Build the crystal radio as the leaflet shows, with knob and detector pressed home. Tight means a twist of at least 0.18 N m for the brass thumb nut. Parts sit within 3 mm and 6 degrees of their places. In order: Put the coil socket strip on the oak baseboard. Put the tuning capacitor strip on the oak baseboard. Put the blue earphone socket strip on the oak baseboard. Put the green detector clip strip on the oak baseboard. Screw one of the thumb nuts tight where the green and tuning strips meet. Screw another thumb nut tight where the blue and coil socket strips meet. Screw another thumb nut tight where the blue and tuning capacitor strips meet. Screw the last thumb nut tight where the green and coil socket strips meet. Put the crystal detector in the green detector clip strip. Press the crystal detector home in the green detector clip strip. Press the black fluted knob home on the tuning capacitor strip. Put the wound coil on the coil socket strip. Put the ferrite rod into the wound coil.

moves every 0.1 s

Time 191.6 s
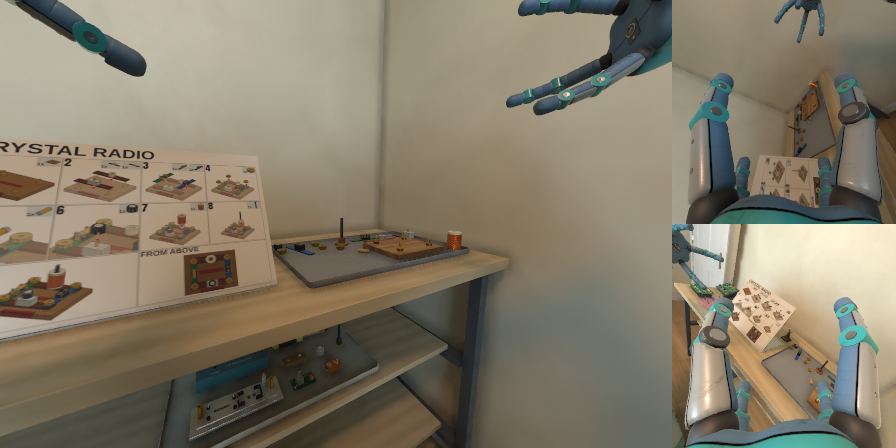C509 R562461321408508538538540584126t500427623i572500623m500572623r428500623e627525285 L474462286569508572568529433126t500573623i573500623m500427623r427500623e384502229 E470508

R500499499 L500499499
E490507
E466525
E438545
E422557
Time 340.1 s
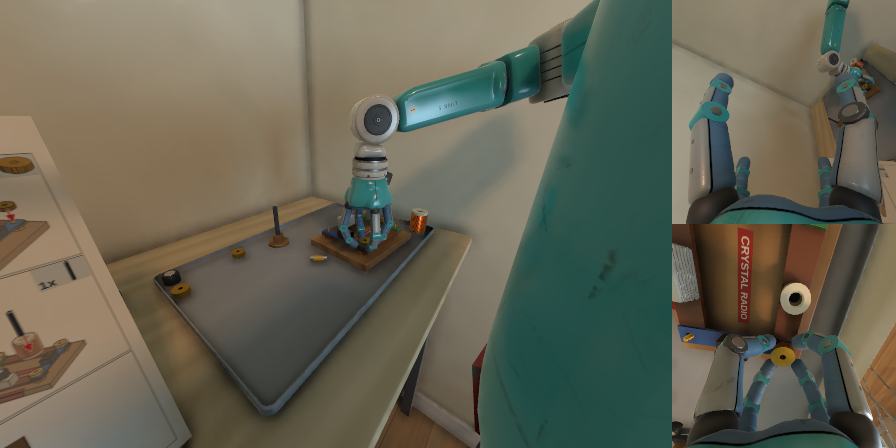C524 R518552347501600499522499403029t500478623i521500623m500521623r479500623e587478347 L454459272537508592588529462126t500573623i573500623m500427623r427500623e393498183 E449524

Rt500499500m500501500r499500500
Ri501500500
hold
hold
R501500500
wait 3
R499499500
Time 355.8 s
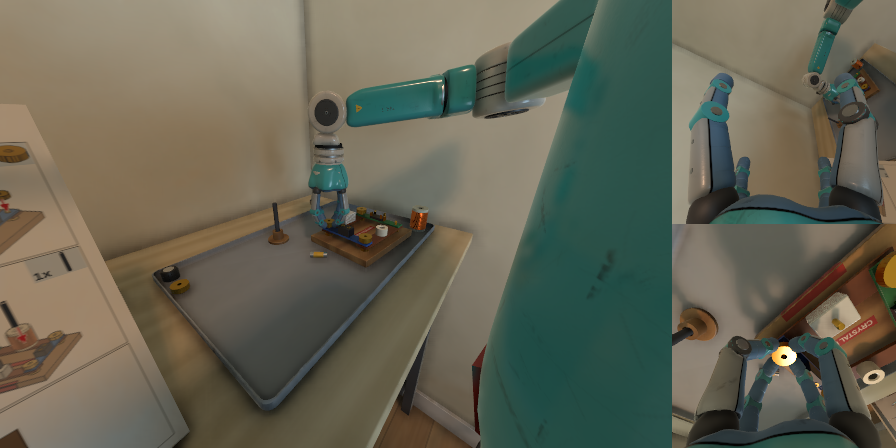C524 R500548364500600500569500428020t500483622i517500622m500517622r483500622e571484352 L454457272537508592588529462126t500573623i573500623m500427623r427500623e393496184 E449524

R500500500500560500500i484498492r516498492
R500500500500560500500i484498492r516498492
R500500500500560501500i484498492r516498492
R500500500500560501500i484498492r516498492
R500500500499560501500i484498492r516498492
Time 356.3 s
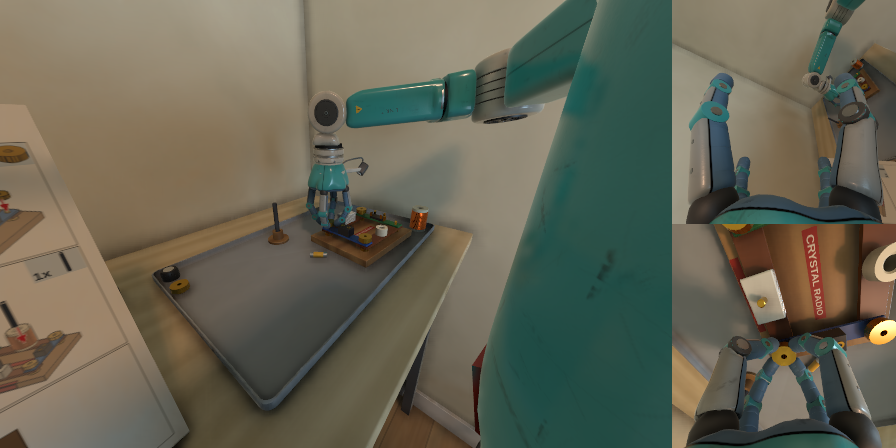C524 R500548364500600500466500406020t500483622i517500622m500517622r483500622e571486352 L454457272537508592588529462126t500573623i573500623m500427623r427500623e393496184 E449524

R500500500499560501500i484498492r516498492
R500500500500560500500i484498492r516498492
R500500500500560500500i483498492r516498492
R500500500500553501500i484498492r516498492
R500500500500531501500i483498491r516498492
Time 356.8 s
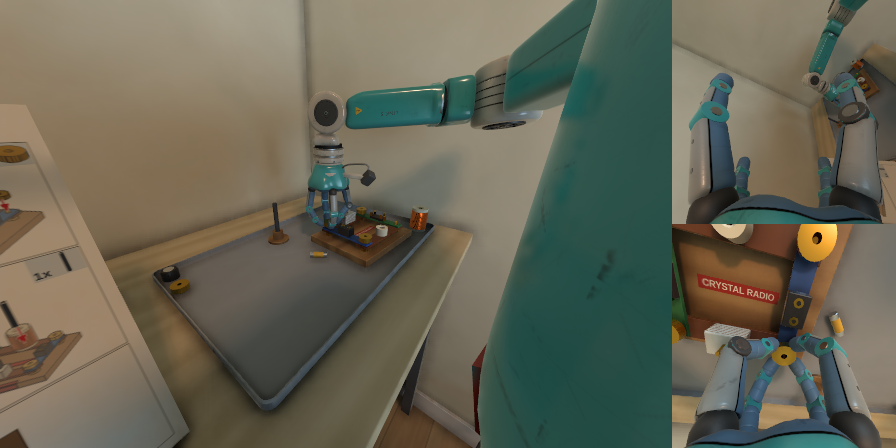C524 R500549364500600501402500480020t500483622i517500622m500517622r484500622e571488352 L454457272537508592588529462126t500573623i573500623m500427623r427500623e393496184 E449524

R500500500499510500500i483498491r516498492
Ri483498491r516498492
Ri483498491r516498492
R500499500500500500500i483498491r516498492
Ri483498491r516498492
Ri483498491r516497492
Ri483497491r516497492
R500499500500500500500i483497491r516497492
Ri483497491r516497492
Ri483497492r516497492
Ri483497492r516497492
Rt500509496i486498493m500487494r514498493
Rt500504499i494499498m500494498r506499498
Rt500499500i501500500m500501500r499500500
Rt500498500i502500500m500502500r498500500
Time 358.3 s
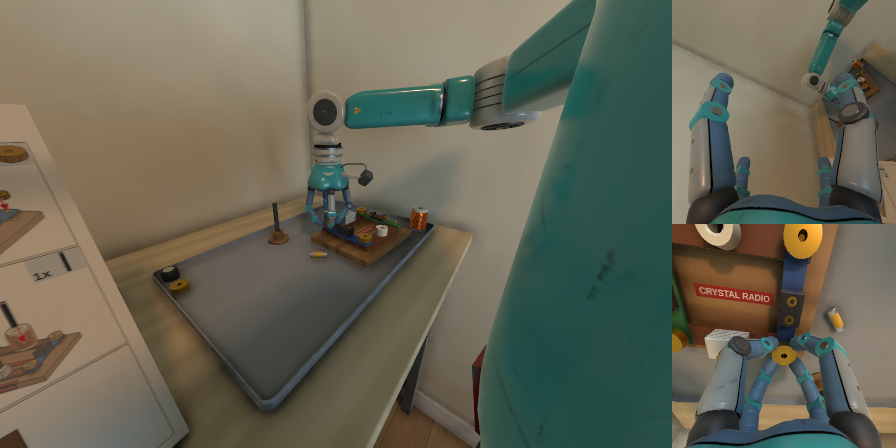C524 R500548364500600500401500484023t500481623i519500623m500518622r482500623e571489352 L454457272537508592588529462126t500573623i573500623m500427623r427500623e393496184 E449524

Rt500497500i502500500m500503500r497500500
hold
R501499499m500501500
hold
R501498500500498500500i501500500r499500500
R501495500501479501500t500499500i502500500m500501500r498500500
R500492500501456501500m500502501
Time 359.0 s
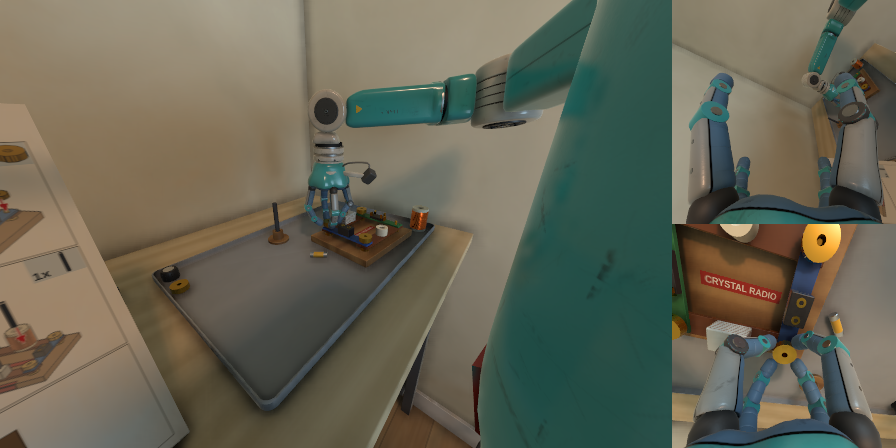C524 R500548364500600500407500464027t500479623i521500623m500520622r479500623e571488352 L454457272537508592588529462126t500573623i573500623m500427623r427500623e393496184 E449524

R500493499500444500500t500499500
R501496499500440499500t500499500i501500500m500502501
R501499500501440499500
R500499500501439500500
R500498499501439500500
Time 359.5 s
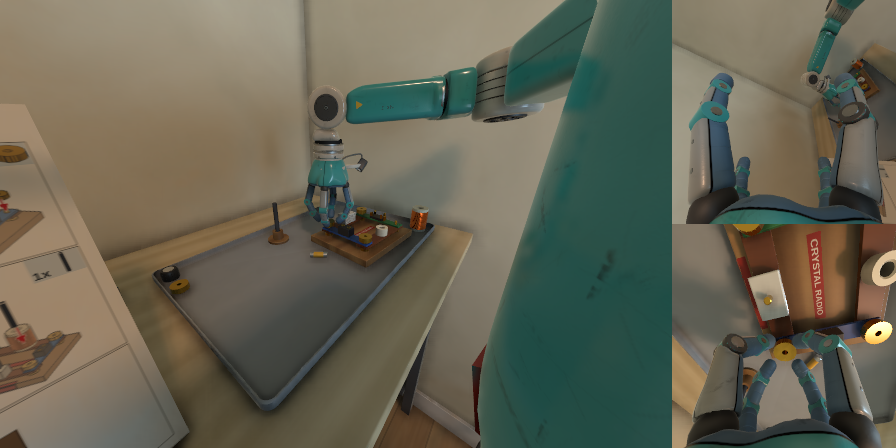C524 R500547364500600500491500400030t500478623i522500623m500522623r478500623e571486352 L454457272537508592588529462126t500573623i573500623m500427623r427500623e393496184 E449524

R501498499500440500500
R501499500500440499500
R501499500501440499500
R500499499501440500500
R501498500501439500500
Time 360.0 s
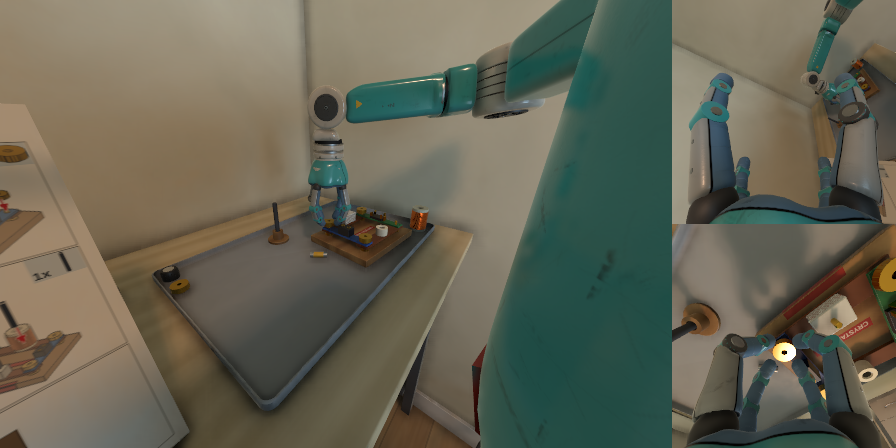C524 R500547364500600500585500448031t500478623i522500623m500522623r478500623e571484352 L454457272537508592588529462126t500573623i573500623m500427623r427500623e393496184 E449524

R501498500501440500500
R500499500500440500500
R500499499500441499500
R501499499501440499500
R501498499501439500500
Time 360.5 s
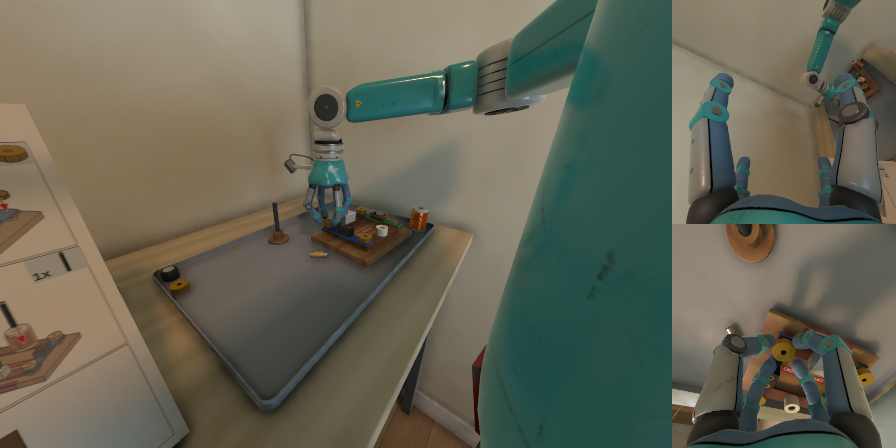C524 R500547364500600500584500554031t500478623i522500623m500522623r478500623e571483352 L454457272537508592588529462126t500573623i573500623m500427623r427500623e393496184 E449524

R501498500500439500500
R500499500500440499500
R500499500501440499500
R500499499501440500500
R501498499500440500500
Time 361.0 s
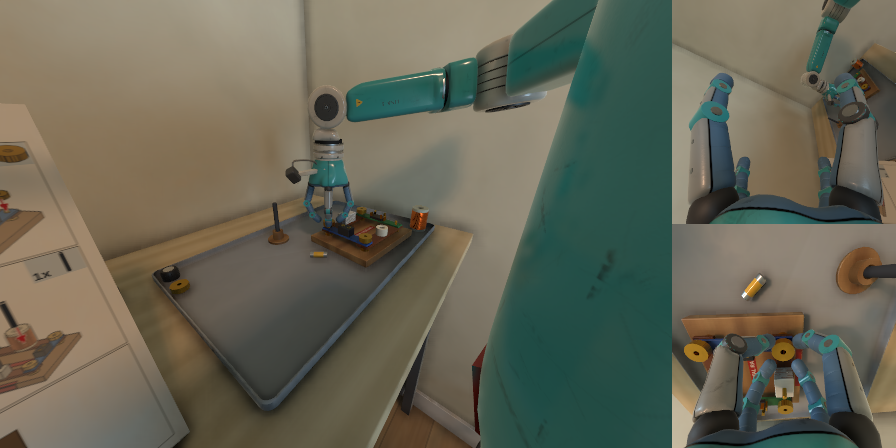C524 R500547364500600500488500599031t500478623i522500623m500522623r478500623e571482353 L454457272537508592588529462126t500573623i573500623m500427623r427500623e393496184 E449524

R501498500500440499500
R501499500501440499500
R500499500501440500500
R500499500500441500500
R501502500500460499500
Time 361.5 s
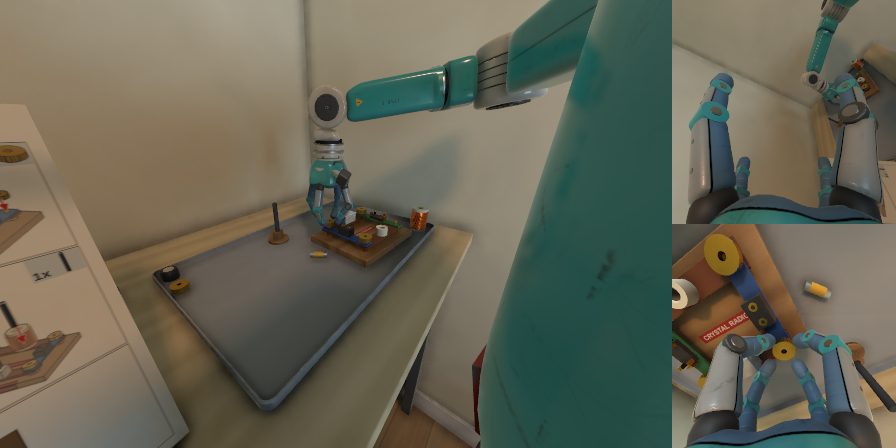C524 R500547364500600500407500538031t500478623i522500623m500522623r478500623e571481353 L454457272537508592588529462126t500573623i573500623m500427623r427500623e393496184 E449524

R501505499500483500500
R501505499
hold
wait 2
Rt500504500i496500500m500495500r504500500
hold
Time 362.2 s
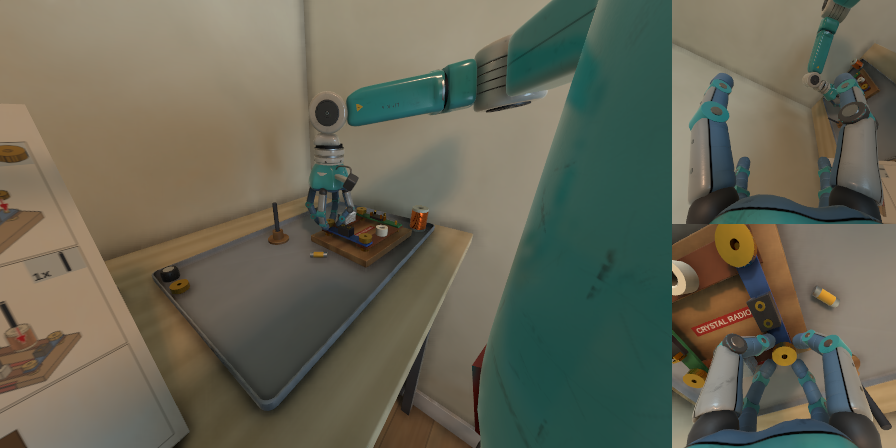C524 R500549364499600500405500531030t500478623i522500623m500522623r479500623e571481353 L454457272537508592588529462126t500573623i573500623m500427623r427500623e393496184 E449524

Rt500504500i496500500m500495500
Rt500504500i496500500m500495500r504500500
Rt500501500i499500500m500498499r501500500
Rt500504498i493500497m500492496r507500497
Rt500508496i487500494m500486493r512500494
Rt500508496
R500498500500509500500
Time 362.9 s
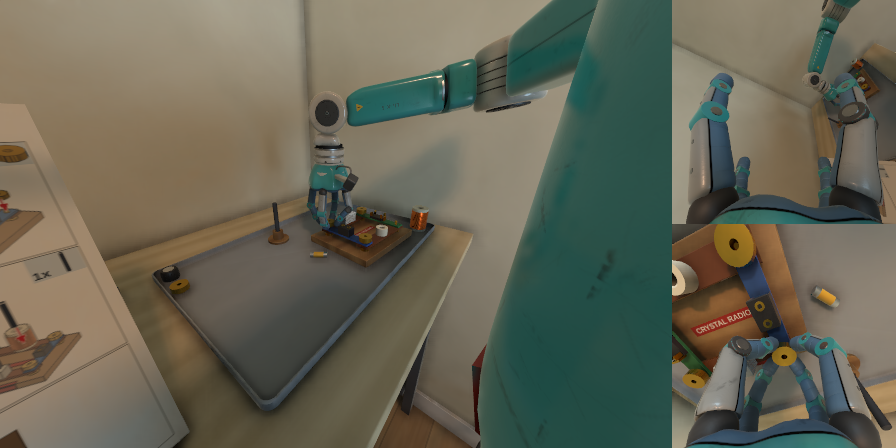C524 R500549364500600500405500532021t500483623i518500623m500517623r483500622e571482353 L454457272537508592588529462126t500573623i573500623m500427623r427500623e393496184 E449524

R500498500500532500500m500488494r510500495
R500498500500552500500
R500498500500559500500
R500498500500560500500
R500498500500560500500t500508496i488500494m500488494r511500495e500499500
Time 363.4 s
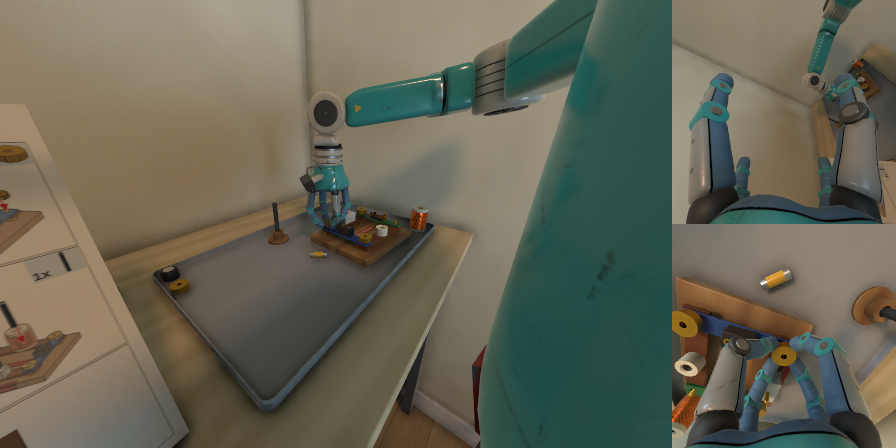C524 R500549364501600500472500596020t500483623i517500623m500517623r483500622e570483353 L454457272537508592588529462126t500573623i573500623m500427623r427500623e393496184 E449524

R500498500500560501500t500510495i486500493m500486493r513500494
R500498500500561501500t500508496i488500494m500488494r511500495
R501498499500560501500i489500495m500489495r510500496
R500498499500560500500
R500498499500561500500
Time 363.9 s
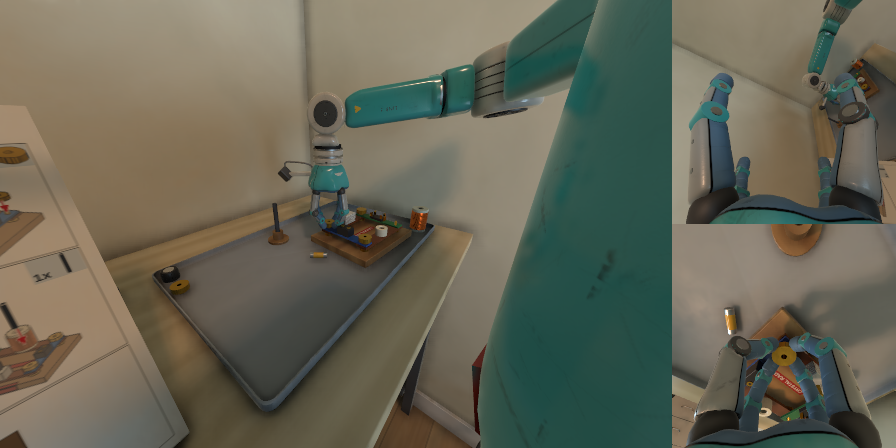C524 R500549364501600500575499567020t500483622i517500623m500517623r483500623e570484352 L454457272537508592588529462126t500573623i573500623m500427623r427500623e393496184 E449524

R500499499500560501500
R501499499500560501500m500488494r510500495
R501498500500560501500t500507497
R501498500500560500500
R501498500500560500500
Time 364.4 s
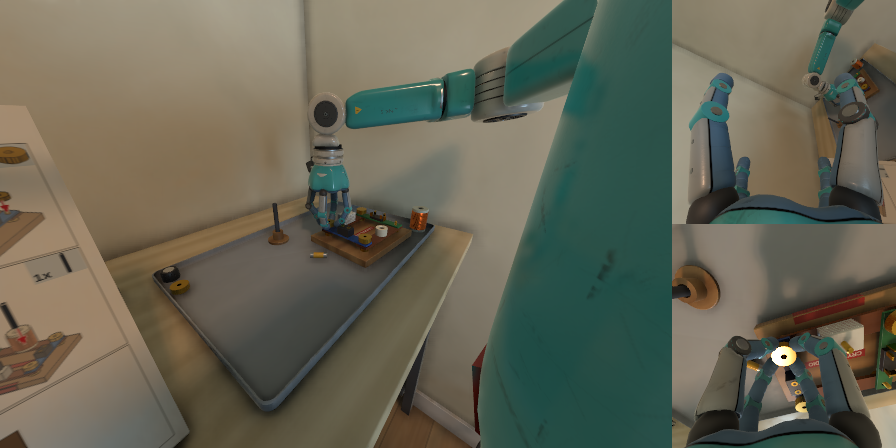C524 R500549364500600500593500462020t500483623i517500623m500517623r483500622e571486352 L454457272537508592588529462126t500573623i573500623m500427623r427500623e393496184 E449524

R500499500500560500500
R500499499500561501500
R501499499500561501500
R501499500500560500500
R501498500500560500500
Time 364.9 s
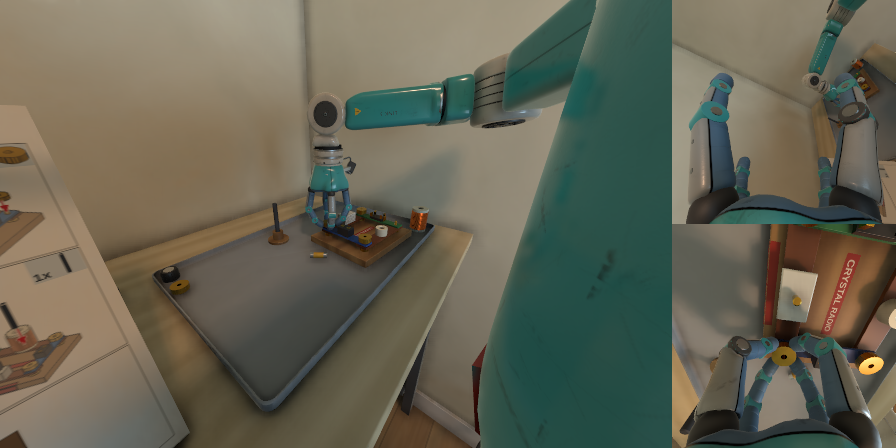C524 R500549364500600500507499400020t500483623i517500623m500517623r483500622e571488352 L454457272537508592588529462126t500573623i573500623m500427623r427500623e393496184 E449524

R501498500500560500500
R501498499500561500500
R501499499500561500500
R501499499500560501500e500501500
R501499499500560501500t500509496i488499494m500487494r512499494
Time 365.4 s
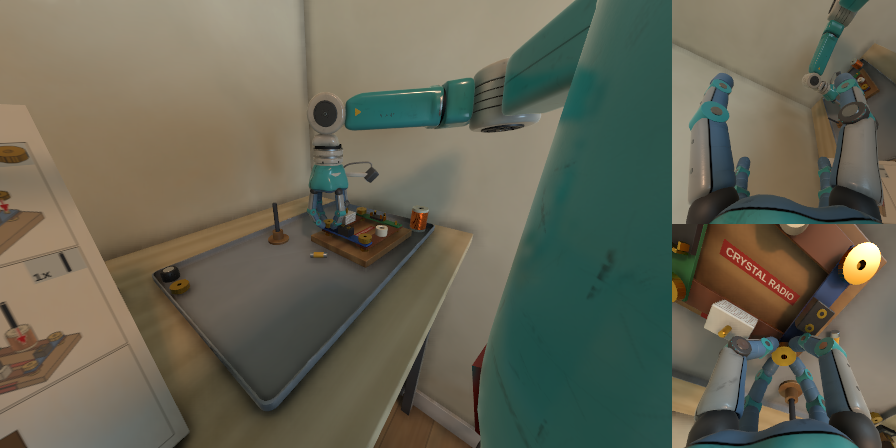C524 R500549364500600500413500450020t500483623i517500623m500517623r483500622e571489351 L454457272537508592588529462126t500573623i573500623m500427623r427500623e393496184 E449524

R501499499500550500500t500508496i489499494m500488494
R500498499500528500500i489499495m500489495r511499495
Ri489499495r510499495
Ri489499495r510499495
hold
Rt500504498i493500497m500493497r507500497
Rt500501500i499500500m500499500r501500500
Rt500499500i501500500m500501500r499500500
Rt500498500i503500500m500503500r498500500
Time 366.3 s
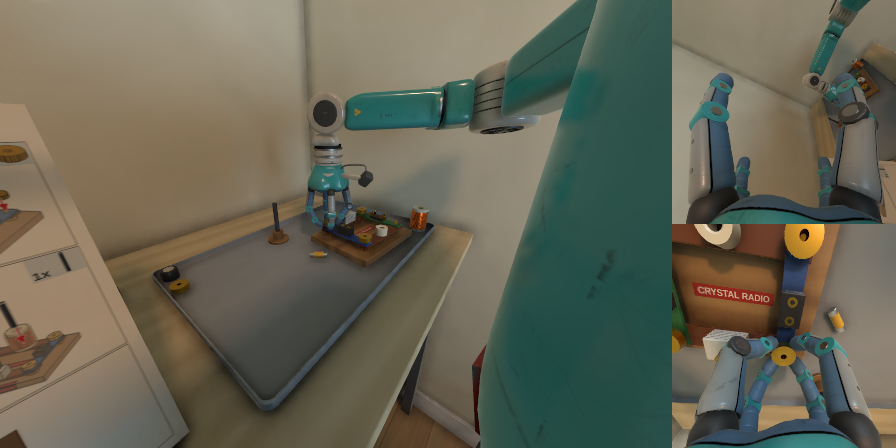C524 R500549364500600500401500483023t500481623i518500623m500518623r481500623e571490351 L454457272537508592588529462126t500573623i573500623m500427623r427500623e393496184 E449524

R501499500t500497500m500503500r497500500
Ri502500500
Rm500502500r499500500
Ri502500500m500502500r499500500
R501497499501491500500t500499500r499500500
R501492499501469500500
R501490499501449500500m500501500r499500500
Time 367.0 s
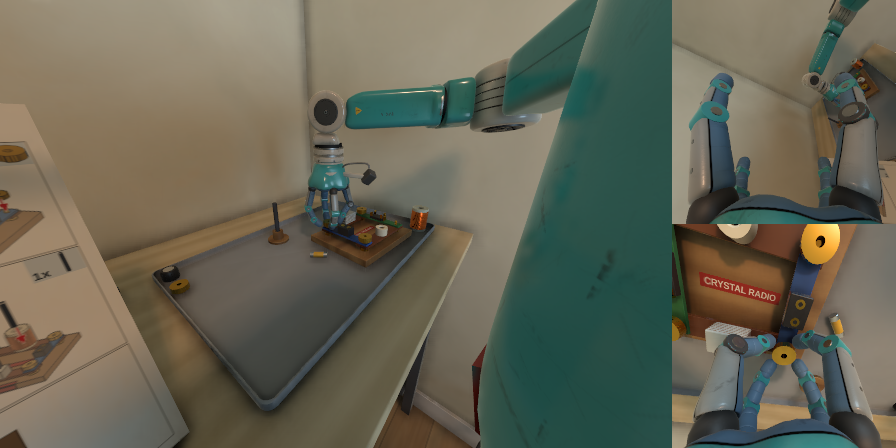C524 R500548364500600500407500464030t500478623i522500623m500522623r479500623e571489351 L454457272537508592588529462126t500573623i573500623m500427623r427500623e393496184 E449524

R500493499500441500500
R500497500500440500500r499500500
R501498500501440499500
R501499499501440499500
R500499499500441499500
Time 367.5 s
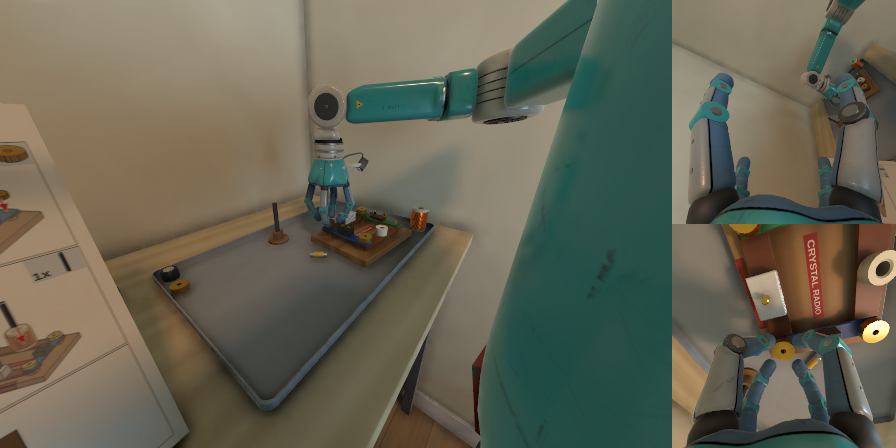C524 R500546364500600501490501401031t500478623i522500623m500522623r478500623e571486352 L454457272537508592588529462126t500573623i573500623m500427623r427500623e393496184 E449524

R500499500500440500500
R501498500500439500500
R501498499501440500500
R501498500501440500500
R501499500501440499500
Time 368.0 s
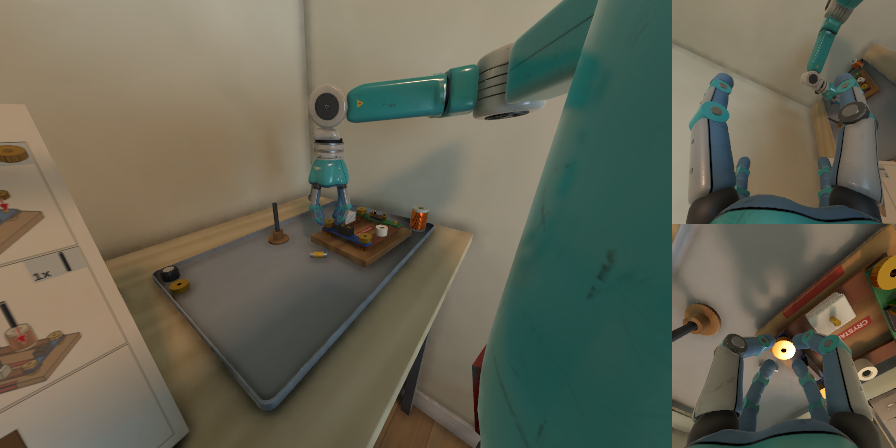C524 R500546364499600500585501447031t500478623i522500623m500522623r478500623e571484352 L454457272537508592588529462126t500573623i573500623m500427623r427500623e393496184 E449524

R501499500501440499500
R500499499500440499500
R500498500500440500500
R500499500500440500500
R501499499501441499500
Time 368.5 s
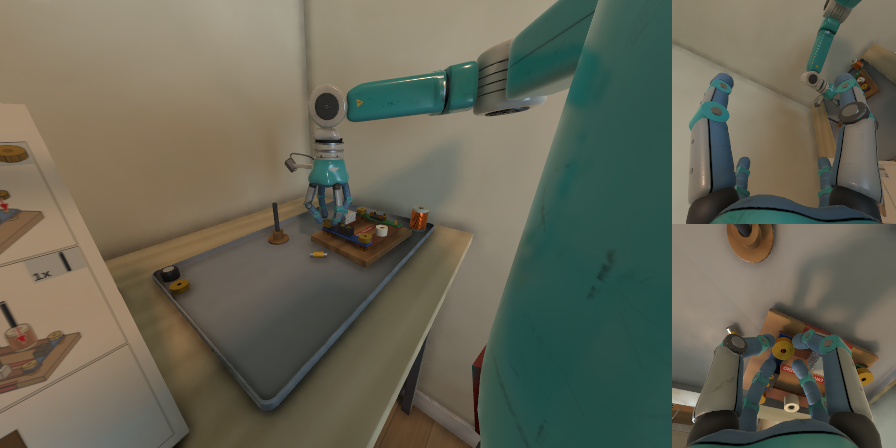C524 R500546364500600500585500553031t500478623i522500623m500522623r478500623e571483352 L454457272537508592588529462126t500573623i573500623m500427623r427500623e393496184 E449524

R501499499501440499500
R500498500500440500500
R500498500500440500500
R501499499500441499500
R501499499501441499500
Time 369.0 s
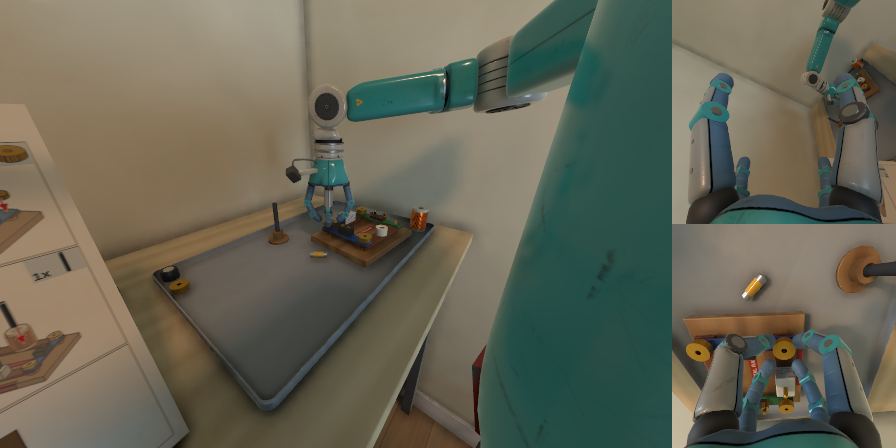C524 R500546364500600500490500599031t500478623i522500623m500522623r478500623e571482353 L454457272537508592588529462126t500573623i573500623m500427623r427500623e393496184 E449524

R500498500501440500500
R500498500500440500500
R501499500500440499500
R501501500501449499500
R501504500501472500500
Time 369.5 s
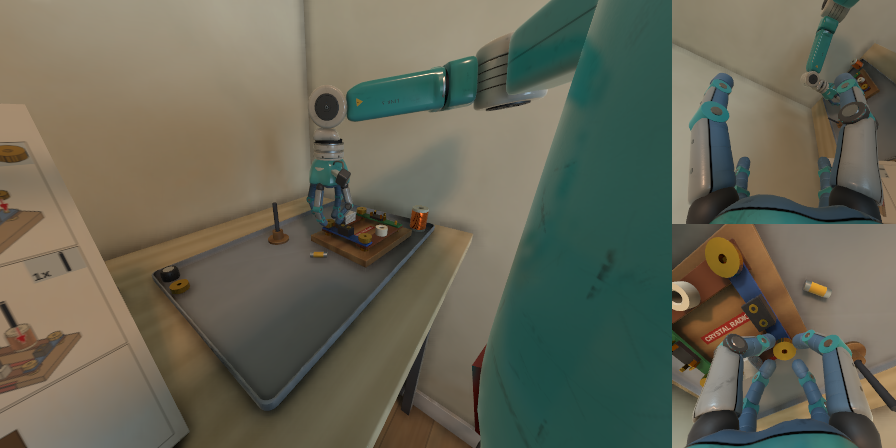C524 R500547364500600500408500539031t500478623i522500623m500522623r478500623e571481353 L454457272537508592588529462126t500573623i573500623m500427623r427500623e393496184 E449524

R500505499
hold
R501500499
hold
hold
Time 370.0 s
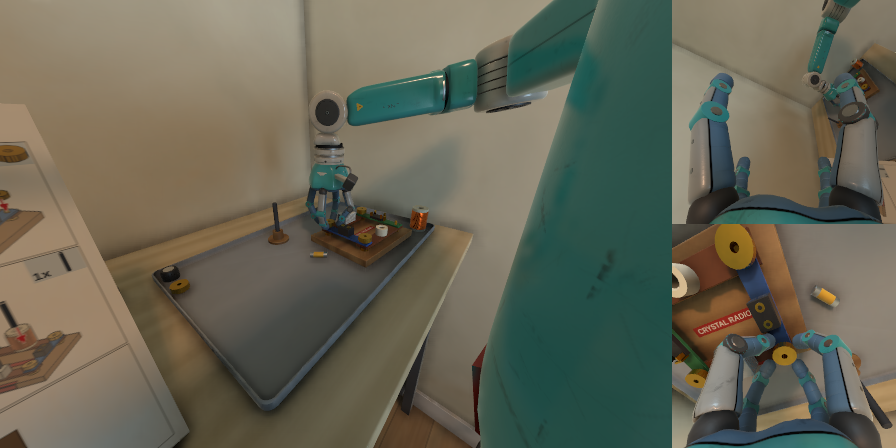C524 R500548364500600501405499532031t500478623i522500623m500522623r478500623e571482353 L454457272537508592588529462126t500573623i573500623m500427623r427500623e393496184 E449524

Rt500505500i496500500m500495500r504500500
hold
Rt500505500m500495500r504500500
Rt500504500i496500500r505500500
Rt500501500i496500500m500500499
Rt500504498i494500498m500492497r506500498
R500499500t500509495i488500494m500485493r512500494
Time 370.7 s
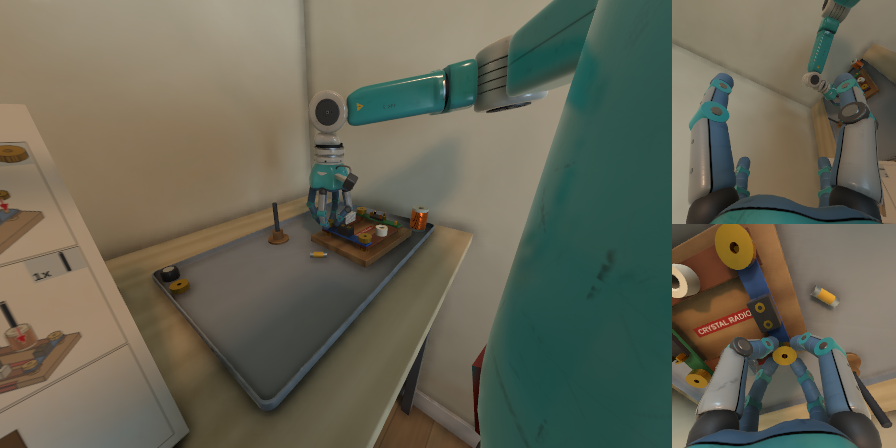C524 R500548364500600501405499532023t500483623i518500623m500519623r482500624e571482353 L454457272537508592588529462126t500573623i573500623m500427623r427500623e393496184 E449524

Rt500513493i483500490m500480490r517500490
R500499500500509500500t500512494
R500498500499532500500
R500498500499551500500r515500492
R501498500499558500500
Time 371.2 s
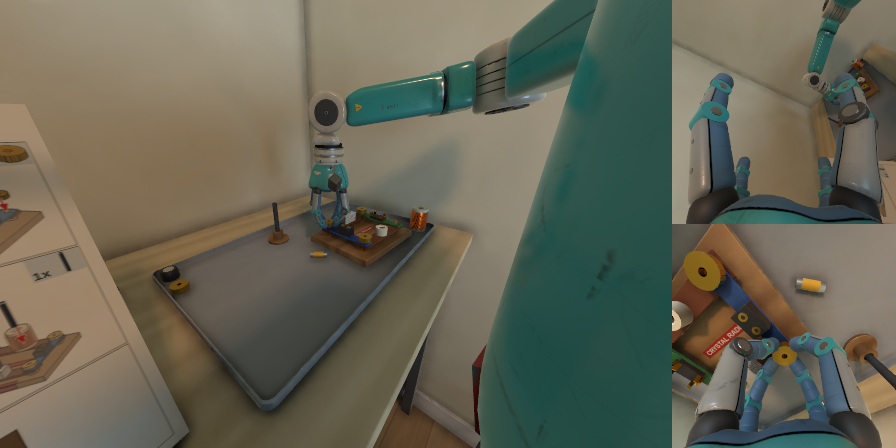C524 R500549364500600500427500568020t500484623i517500622m500517623r484500622e570483353 L454457272537508592588529462126t500573623i573500623m500427623r427500623e393496184 E449524

R501498500500560500500
R501498500500560500500
R501498500500559501500
R501498500500560501500
R501498499500560500500
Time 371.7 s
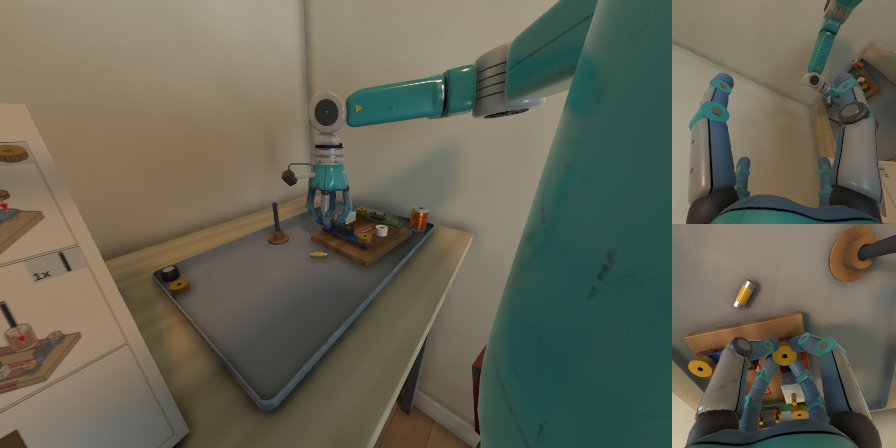C524 R500549364500600500528500596020t500484623i517500622m500517623r484500622e571484352 L454457272537508592588529462126t500573623i573500623m500427623r427500623e393496184 E449524

R501498499499560500500e500500500
R501498499500560500500
R501498499500560500500
R501498499500559500500
R501498499500560500500
